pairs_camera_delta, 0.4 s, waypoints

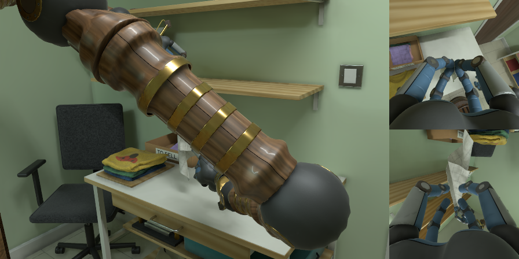R 42 86 1098, -22 -28 93, -74 -57 -35, 37, tips 0 -29 179, 29 0 179, 0 28 179, -29 0 179. L -46 -207 1217, 71 54 44, 70 -55 -45, 3, tips 0 13 176, 11 1 175, 2 -10 175, -10 3 174. Base. Camera 617, -4 -96 -28

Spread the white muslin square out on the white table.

R: position x=-5 y=+7 z=+3 rotation rx=+0.5 ry=-0.6 rz=+2.8 grip=-2 thumb thumb_x=+0 thumb_y=+1 thumb_z=+0 index index_x=-1 index_y=+0 index_z=+0 middle middle_x=+0 middle_y=-1 middle_z=+0 ring ring_x=+1 ring_y=+0 ring_z=+0 | L: position x=+0 y=+0 z=+0 rotation rx=+4.4 ry=+3.1 rz=+2.7 grip=-3 thumb thumb_x=+0 thumb_y=-16 thumb_z=-11 index index_x=-26 index_y=+0 index_z=-18 middle middle_x=-2 middle_y=+25 middle_z=-18 ring ring_x=+24 ring_y=-3 ring_z=-18 | base forward=+0 left=+0 turn_left=+0.0
